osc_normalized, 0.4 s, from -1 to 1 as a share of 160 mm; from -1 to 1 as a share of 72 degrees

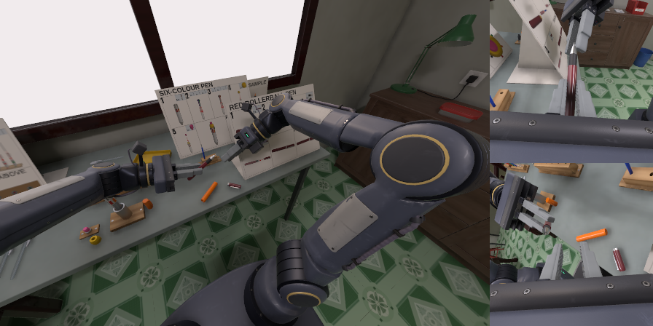R 408 -177 164, 19 75 -64, 47 -64 -61, 24. L 419 -77 150, -7 -96 -26, -100 7 0, 12. Base. Camera 43 -40 527, 62 -34 -71, -48 -88 0

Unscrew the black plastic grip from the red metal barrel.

[0.030, 0.168, 0.132, 0.076, 0.181, -0.018, 0.56, 0.001, 0.002, 0.000, 0.000, 0.000, 0.000, 1.00, 0.000, 0.000, 0.000]
